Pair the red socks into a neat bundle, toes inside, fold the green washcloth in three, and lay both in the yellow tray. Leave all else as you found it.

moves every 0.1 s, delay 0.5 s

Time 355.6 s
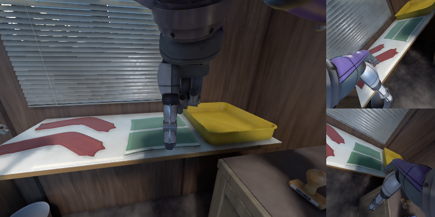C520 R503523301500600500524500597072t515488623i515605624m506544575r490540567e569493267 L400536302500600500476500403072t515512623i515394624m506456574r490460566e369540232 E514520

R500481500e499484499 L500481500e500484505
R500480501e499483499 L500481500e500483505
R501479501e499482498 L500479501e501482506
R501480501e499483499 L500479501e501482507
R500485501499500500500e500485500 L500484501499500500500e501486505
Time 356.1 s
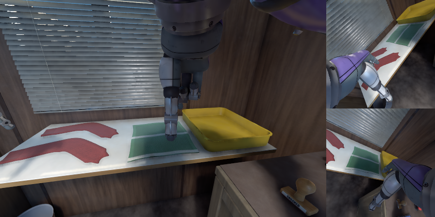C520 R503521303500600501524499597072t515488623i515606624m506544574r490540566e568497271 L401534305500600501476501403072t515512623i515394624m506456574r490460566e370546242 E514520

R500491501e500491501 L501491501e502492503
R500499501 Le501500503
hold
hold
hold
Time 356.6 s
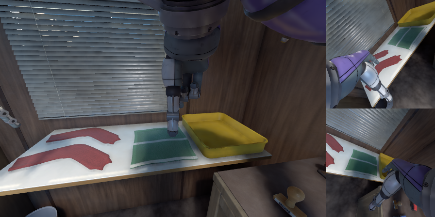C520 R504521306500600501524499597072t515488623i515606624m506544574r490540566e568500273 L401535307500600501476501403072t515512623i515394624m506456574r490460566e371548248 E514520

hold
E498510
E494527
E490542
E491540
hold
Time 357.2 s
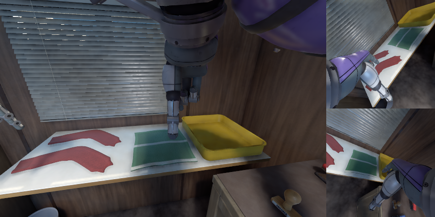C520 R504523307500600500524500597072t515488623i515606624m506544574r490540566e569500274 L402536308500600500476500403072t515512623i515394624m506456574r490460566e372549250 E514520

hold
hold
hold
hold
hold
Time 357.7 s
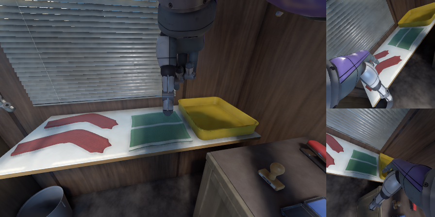C528 R501520308500600500521500598072t515488623i515606624m506544574r490540566e567497277 L399534305500600500479500402072t515512623i515394624m506456574r490460566e371546246 E512528

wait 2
R498501499499500502500
R495503499498500504500e502501500
R492506499497501507500e503500499
R489507498495502510500e504501499
R485509496493502513500e505502499
R482510495491503516500e505502499
R478510493489504519500e507503499
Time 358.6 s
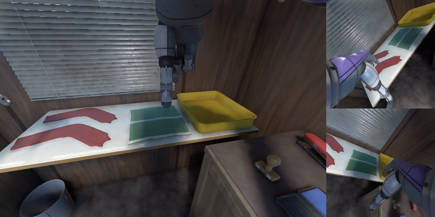C530 R501520308499600500520501598072t515488623i515606624m506544574r490540566e567497277 L399533305500600500480500402072t515512623i515394624m506456574r490460566e371545246 E512530

R476508491487506522500e508504499
R474506490484508524500e509503498
R473503489481511526500e509503498
R471499489478514529500e511504497
R471493490474516531500e512505497
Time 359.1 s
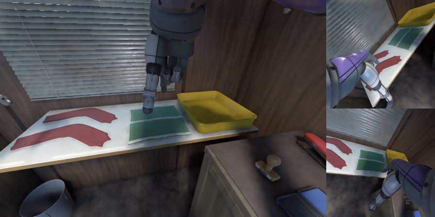C530 R493524306480597490522515596072t515488623i515606624m506544574r490540566e569498277 L399533305500600500480500402072t515512623i515394624m506456574r490460566e371545246 E512530

R472487494470519533500e512506497
R475480500467522533500e512506497
R478475506463525535500e513506496
R483469513460527536500e513506496
R487466520455528536500e512506496
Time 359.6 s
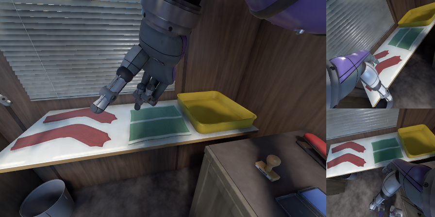C530 R478526300438573471523552582072t515488623i515606624m506544574r490540566e573499276 L399533305500600500480500402072t515512623i515394624m506456574r490460566e371545246 E512530

R490464524449529536500e508504497
R492466528445528535500e504501498
R498471534442528535500e502500499
R506479543440529536500e501499499
R515490549439529536500
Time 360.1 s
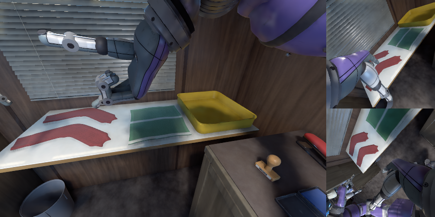C530 R464512301402505481499595530072t515488623i515606624m506544574r490540566e579502274 L399533305500600500480500402072t515512623i515394624m506456574r490460566e371545246 E512530

R523501552439530536500
R528508552441531537500
R529509547445531538500
R526509539451530537500e491496503
R525513532455531536500e488493503
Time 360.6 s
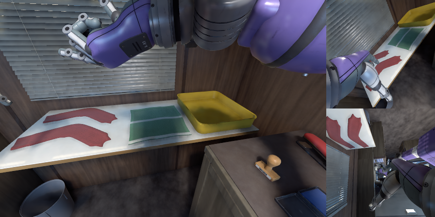C530 R463495320425462554437564457072t515488623i515606624m506544574r490540566e581502273 L399533305500600500480500402072t515512623i515394624m506456574r490460566e371545246 E512530

R525518524459531534500e487494504
R527525518460532533500e488497505
R529532512463533531500e489500506
R531537509465535529500e489502507
R531540505467536526500e489503507
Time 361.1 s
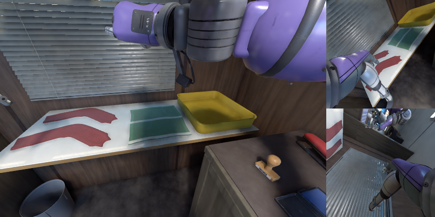C530 R478500347480514597406468485072t515488623i515606624m506544574r490540566e579502274 L399533305500600500480500402072t515512623i515394624m506456574r490460566e371545246 E512530

R531539500470535523500e490504507
R528538494473534519500e490505507
R524533490477532515500e491504506
R521529486480530512500
R517524484483527509500
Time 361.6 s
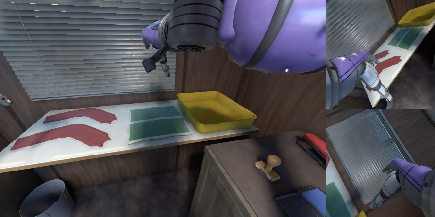C530 R494516355505572569451441565072t515488623i515606624m506544574r490540566e573501277 L399533305500600500480500402072t515512623i515394624m506456574r490460566e371545246 E512530

R515521483485524507500
R513517485487521505500
R510513486489517503500
R507509488491514502500
R505506491493510501500
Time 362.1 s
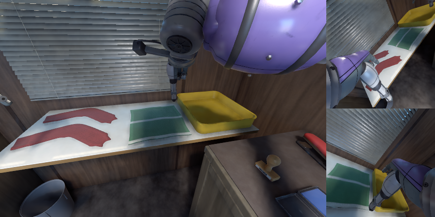C530 R508536350504596526517474595072t515488623i515606624m506544574r490540566e570503280 L399533305500600500480500402072t515512623i515394624m506456574r490460566e371545246 E512530

R504504494496506500500
hold
hold
hold
hold
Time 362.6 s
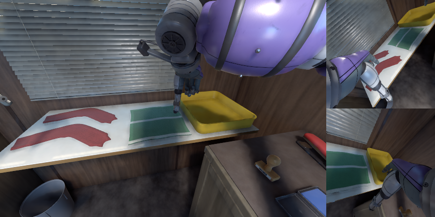C530 R514544341500600504551497586072t515488623i515606624m506544574r490540566e567506282 L399533305500600500480500402072t515512623i515394624m506456574r490460566e371545246 E512530

L500501501
L501501502
L501502504500500499500
L502503506500500498500e501503504
L503505507499499498500e501505505
L505505509499499498500e502502508
L506505511500499497500e502503507
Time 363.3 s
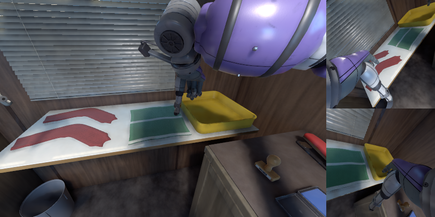C530 R515545339500600500556500583072t515488623i515606624m506544574r490540566e567506282 L399533305500600500480500402072t515512623i515394624m506456574r490460566e371545246 E512530

L506506512500500497500e502504507
L507507513499500497500e502504508
L509507515499499497500e502503509
L510507516499499497500e503503511
L511508517499499497500e503503511
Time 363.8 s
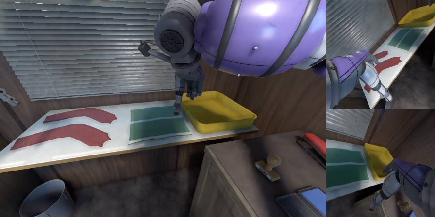C530 R515545339500600500556500583072t515488623i515606624m506544574r490540566e567506282 L400535308503600499480500402072t515512623i515394624m506456574r490460566e372546248 E512530

L512508518500500497500e504503512
L513509518500500497500e504503512
L514508519500499497500e504501512
L516508519499499498500e504500513
L517507519e505499515
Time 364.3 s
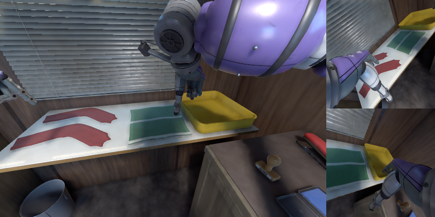C530 R515545339500600500556500583072t515488623i515606624m506544574r490540566e567506282 L405538315508600497481499402072t515512623i515394624m506456574r490460566e373548252 E512530

L516508519500499499500e505499514
L516508519500499499500e506498515
L516507519e506497515
L517506518500499500500e505496513
L516507518500499501500e505494513
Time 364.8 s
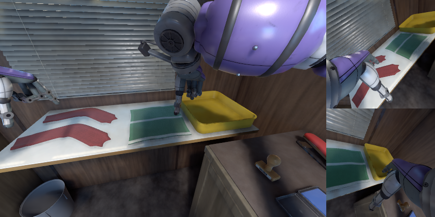C530 R515545339500600500556500583072t515488623i515606624m506544574r490540566e567506282 L412542325513599496482499402072t515512623i515394624m506456574r490460566e375548258 E512530

L514506517500499501500e504492511
L513506516500498502500e503491509
L512506515501498502500e503491508
L510505514501498502500e503491507
L508505513501498502500e502490505
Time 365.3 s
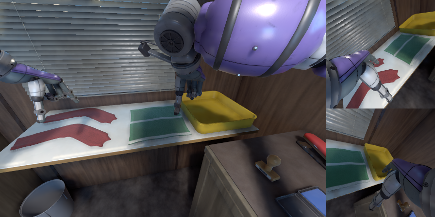C530 R515545339500600500556500583072t515488623i515606624m506544574r490540566e567506282 L420546334514599496484498401072t515512623i515394624m506456574r490460566e377546266 E512530

L507504512501498503500e502489505
L505504511501498503500e502490505
L504503510501498503500e501491503
L502504509501497503500e502491504
L501503508501497503500e500492501
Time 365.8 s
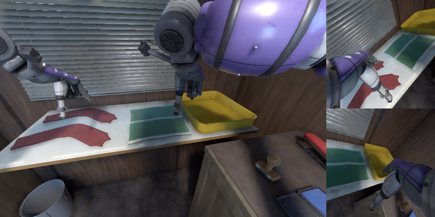C530 R515545339500600500556500583072t515488623i515606624m506544574r490540566e567506282 L426549342511599496486498401072t515512623i515394624m506456574r490460566e379542271 E512530

L500503507501498502500e501493502
L499502506501498502500e500493501
L499502505501498502500e500495500
L499501504501498502500e500494501
L499501503501499502500e500496500
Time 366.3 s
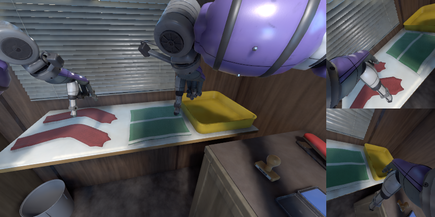C530 R515545340500600500556500583072t515488623i515606624m506544574r490540566e567506282 L429551348505600498491498400072t515512623i515394624m506456574r490460566e381537274 E512530

L499501503e499496500
Le500497500
hold
hold
hold
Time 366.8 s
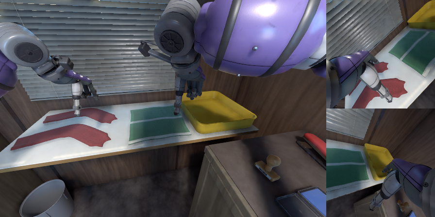C530 R515545340500600500556500583072t515488623i515606624m506544574r490540566e567506282 L429552351501600499494499400072t515512623i515394624m506456574r490460566e381534275 E512530

B502503504
B504508510
B508515518
B511521525
L498501501 B513527532
B515531537
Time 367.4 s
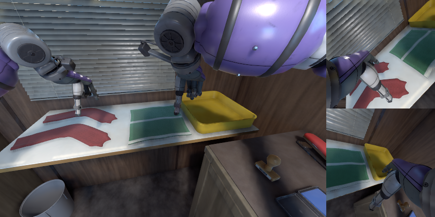C530 R515545339500600500556500583072t515488623i515606624m506544574r490540566e567506282 L428552352500600500495500400072t515512623i515394624m506456574r490460566e381532275 E512530

B517534542
B518536544
B519539547
B518538545
B518537545
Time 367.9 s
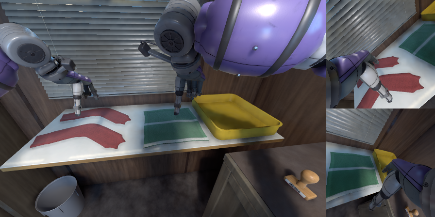C530 R515545339500600500555500583072t515488623i515606624m506544574r490540566e569506280 L428552352500600500495500400072t515512623i515394624m506456574r490460566e383532275 E512530

B517535543
B516532539
B514528534
B511523528
B508517521
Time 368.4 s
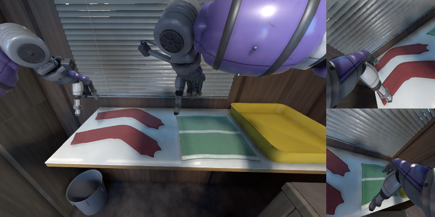C530 R515545339500600500556500583072t515488623i515606624m506544574r490540566e570506279 L428553352500600500495500400072t515512623i515394624m506456574r490460566e384532275 E512530

B506511514
hold
hold
hold
hold
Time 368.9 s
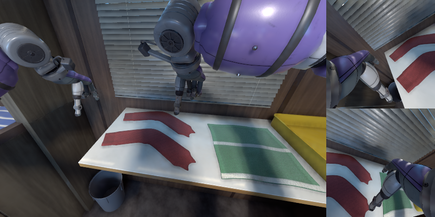C530 R515545339500600500556500583072t515488623i515606624m506544574r490540566e568506280 L428553352501600500495500400072t515512623i515394624m506456574r490460566e383532274 E512530

hold
hold
hold
hold
R503507507500503500500t500505501i500496501 L507505512500499500500t500495501i500504501
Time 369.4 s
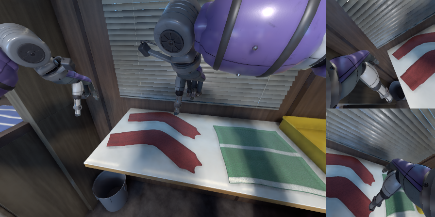C530 R515545340500600500556500583072t515488623i515606624m506544574r490540566e566506282 L428552352500600500495500400072t515512623i515394624m506456574r490460566e381532275 E512530

R506515515500506500500t500510502i500490502 L515510526500497500500t500490502i500510502
R509522521500509500500t500511501i500489501 L522515537500496500500t500489501i500511501
R510524523500510500500t500513500i500487500 L524516539500495500500t500487500i500513500
R510525523500511500500t500510500i500489500 L524517540500495500500t500490500i500511500
R510525523500511500500t500511500i500488500 L524517540501495501500t500489500i500512500
R510527522501510500500t500512500i500488500 L523520539501495501500t500488500i500512500e531503527
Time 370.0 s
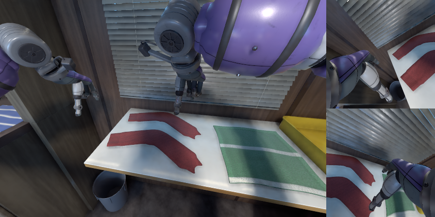C530 R515546340500600500557500582070t515489623i515604624m506544574r490540566e566506283 L429553353500600500495500400070t515511623i515396624m506456574r490460566e382533276 E512530

R509529520501509500500t500511500i500488500 L521522535501496500500t500489500i500512500e529503523
R507529517500506500500t500510500i500488500 L517523529501497500500t500490500i500512500
R505529514500504500500t500509500i500495500 L514525524501498500500t500491500i500505500
R505528511501503500500t500509500i500495500e494514505 L512524520t500491500i500505500
R504523508501503500500t500503499i500493499e496509503 L510520516501499500500t500497499i500506499
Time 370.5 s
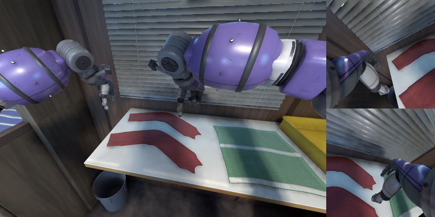C530 R520558352500600500570500571042t515507625i515585626m506544574r490540566e562514287 L441561373500600499503499400042t515493625i515415626m506456574r490460566e396535292 E512530

R502514505t501516495i502478494m500500498r500500498 L506512510t501484495i502521494m500500498r500500498
Rt500503499i500497499m500500501r500501500 Lt500497499i500503499m501500500r500501500
Rt501515497i501490497m500500499r500500499 Lt501485497i501511497m500500498r500500499
Rt499494502i498511503m500500501r500500501 Lt499506502i498490503m500500501r500500501
hold
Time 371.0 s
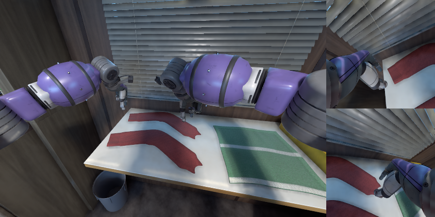C530 R524573360500600500578500563019t515523625i516571626m506544574r490540566e557522290 L449573387500600499508499400019t515477625i516429626m506457574r490460566e409538301 E512530

Rt499491502 Lt499509502
R501505500 L502505499
R501515499501500499500i500501500 L507514498501499500500
R501522498501500498500 L509522498502499500500
R501524498 L509525498
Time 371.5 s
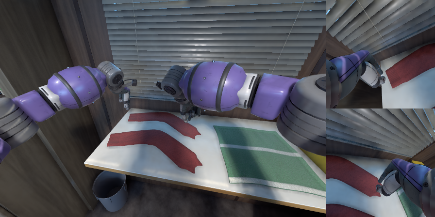C530 R524576361500600500578500562000t516535622i516558623m506544573r490540565e556524290 L451576390500600500509500400000t516465622i516442623m506457573r490460565e412539303 E512530

R501522499500501499500 L505522499501500500500
R500520500 L503520499
R499517500 L501517500
R500514500 L500515500
R500510500 L500510500
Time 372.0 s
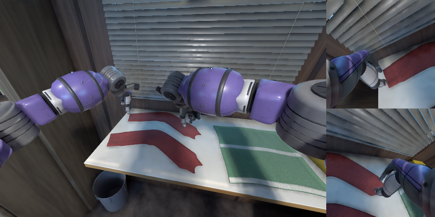C530 R524581361501600501578498562014t515526624i515567625m506544574r490540566e557527290 L453581389500600501510501400014t515474624i515433625m506456574r490460566e412542303 E512530

hold
hold
R500502500
hold
L500502500i500499500
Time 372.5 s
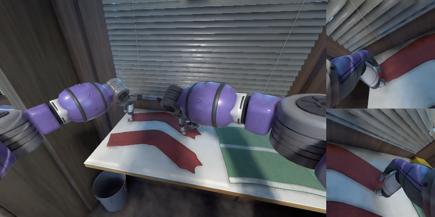C530 R525591361502600501579498561014t515526624i515567625m506544574r490540566e556532291 L455591389500600502510502400014t515474624i515433625m506456574r490460566e412546302 E512530

Ri500501500 L500504501
L500505501
hold
Rt501499501
L500505500500500501500t501500501
hold
Li500499501
Rt500506500i500496500 L499504500t500495500i500504500
R500501501 L499503501t500494500i500505500e499497500
Rt500506499i500496500 Lt500494500i500506500
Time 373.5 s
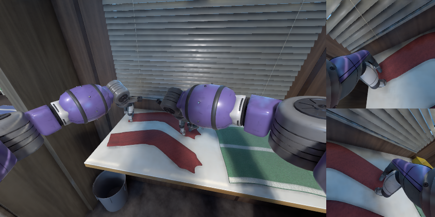C530 R525592361502600501579498561014t515527624i515567625m506544574r490540566e556533291 L455592389500600503510502400014t515474624i515433625m506456574r490460566e412547303 E512530

Rt500506499i500496500 L500502501t500494500i500505500
Rt500505500i500496500 Lt501494500i501506500
Ri500495500 Lt500495500i501506500
Rt500503500i501495500 Lt502484494i503516494m500500499r500500499
Ri501495500 Lt504469486i506531485m500500497r500500497
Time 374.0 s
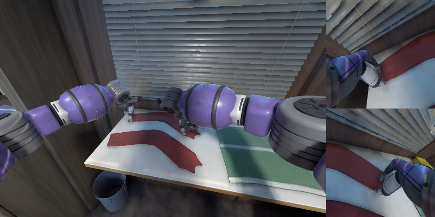C530 R524592361502600501579498561009t515530625i515565625m506543574r490540566e556533291 L455592389500600503510503400010t515470625i515435626m506457574r490460566e412546303 E512530

Rt501516494i502485494m500500499r500500499 L500502500t504469484i506530483
Rt503530486i505472485m500500497r500500497 Lt503472487i505527486m500500497r500500497
Rt504532484i506471483 Lt503475489i505525488m500500497r500500497
Rt504529485i506473485m500500497r500500497 Lt502479491i504521490m500500497
R500500500t503528487i505474486m500500497r500500497 Lt501482493i503518493m500500497r500500497
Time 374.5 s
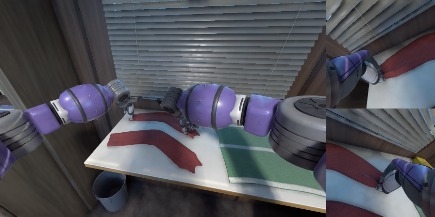C530 R525592361502600501579498561000t515537625i516559626m506544574r490540566e556533291 L455592389499600503510503401000t515461624i516445625m506457574r490460566e412546303 E512530

Rt503525488i505476488m500500497 Lt501487495i502514495m500500497
R500496500t503523489i505477489m500500497r500500497 L500497499t501490497i502510497m500500497r500499497
R500488499500499501500t502520491i504480491m500500497e503489499 L499490497499499500500t500492497i501508497m500500497
R500480497t502518492i503482492m500500497r500501497 L499481496t500494498i501506498
R501476495499499501500t502516493i503483493m500500497 L499475494498499499500t500495499i501504499m500499499r500499500
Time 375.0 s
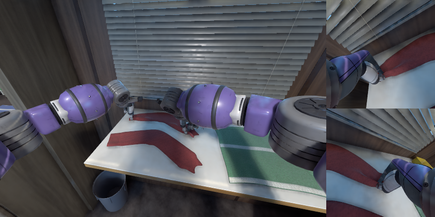C530 R525592361502600501579498561000t516541623i516555625m506544571r490540563e556533291 L455592389499600503510503401000t515460624i516445625m506456569r490460561e412546303 E512530

R501474494t502515494i503485494m500500497r500501498 L500472492t500496499i500503499m500500501r500499501
R501473494499499501500r500501498 L500471491499499500500t500497499i500502499m500500503r500500503
R501472493499498501500m500501498r500501499 L499472488499498500500m500501504r500501503
R501472491r500501499 L499472486499498500500t500498500m500500504r500501503
R501474490500498500500t501516494i502484494 L499474486500498500500i500502500m500500503r500501503
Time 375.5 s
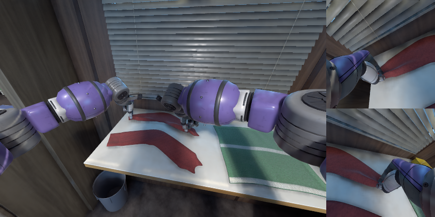C530 R524587360501600501578498562000t515541623i516555625m506544566r490541559e557529290 L454588388499600502510502401000t515461624i516446625m507456565r490459557e411544302 E512530

R500475491500498500500i502484493e507484495 L499474486500498500500m500500503e494487497
R501481493500498500500e505487496 L499481489r500500502e495489497
Rt501515494i502486494e502494498 L499491495
R500499499t501513495i502487495 L500499499m500500501r500500501
Rt501512496i502488496 Lr500500501
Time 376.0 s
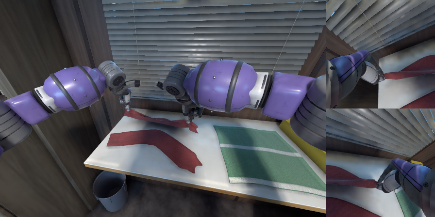C530 R525574356500600500577500564000t516541623i517555625m506545563r490542556e561522289 L454574383500600500513500401000t515460624i516445625m507456569r490459561e408539301 E512530

hold
Ri502489496
Rt501510497i502491497 Lm500500501
Rt500507498i501493498
Rt500505498i500495498m500500501r500500501
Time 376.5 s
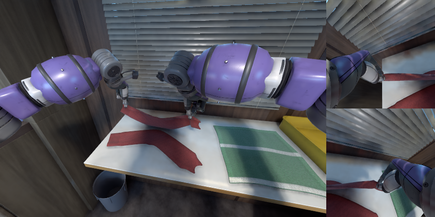C530 R525566353500600500575500566000t515540624i516555625m506545563r490543556e563517287 L454566378500600500515500401000t515461625i516445626m507456572r490459564e406535300 E512530

Rt500504499i500496499m500499502r500500502
Rm500499503r500499503
Rt500503499i500497499m500499504r500499503
Rt500503499i500498499m500500504r500499503
Rm500500504r500499503
Rt500502500r500499503
Ri500498500m500500502
R499501498m500500502r500500502 L499501497
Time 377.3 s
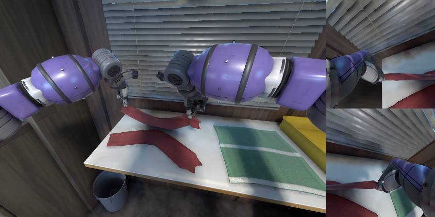C530 R525566353500600500575500566000t515540624i516555626m506544565r490543558e563517287 L454566378500600500515500401000t515461625i516445626m507457573r490459564e407535300 E512530

R496507489 L497506488500499500500
R493512479m500500502 L494512479
R492515473r500500501 L492515474
R492516472 L491516473
R492517473e506504499 L491517473
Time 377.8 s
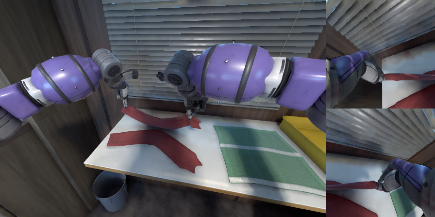C530 R525566353500600500575500566000t515540625i516556626m507544570r490541562e563517287 L454566378500600500515500401000t515461625i516445626m507457573r490459564e407535300 E512530

R491518473e502503500 L491519472
R491519473e500500500 L492519472
R492520474e498497500 L492520474
R493517476e498497500 L493518476
R493518477 L493519477
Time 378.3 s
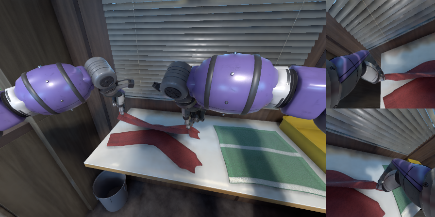C530 R522572343500600501575500566000t515540625i516556626m507544572r490541564e567520286 L451572368500600500516500401000t515461625i516445626m507457573r490459564e399538294 E512530

R493517479 L494517480
R494515482r500499501 L494515483
R495515483 L495514484
R496512486 L496512486e494498491
R498507493 L498507492
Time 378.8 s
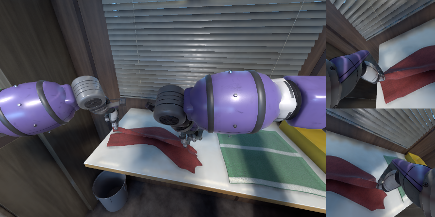C530 R518581330500600501575500566000t515540625i516556626m507544572r490541564e568520286 L447581354500600500516500401000t515461625i516445626m507457573r490459564e389541285 E512530

R499502498
L500500500
hold
hold
Rm500500501 L500499500r500500501
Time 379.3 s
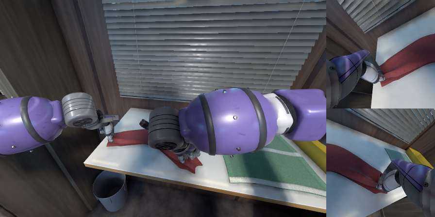C530 R515588321500600500575500566000t515540625i516556626m507544572r490540565e567523287 L444588346500600500516500401000t515461625i516445626m507457573r490459564e384542279 E512530

R500499500t500498500i500502500 Lt500504500i500496500
Rt500491500i499508500m500500501r500500501 L500499500t500515500i499486500m500500501r500500501
R500497500t500487500i499511500m500500501 L500497500t500520500i499481500r500500501
R500488500 L500488500i499484500
R502477500e502484496 L501477500t500509499
R511470499500498500500e509472490 L507471498500502502500
R521469499500495500500e522468483 L515470496501505503500
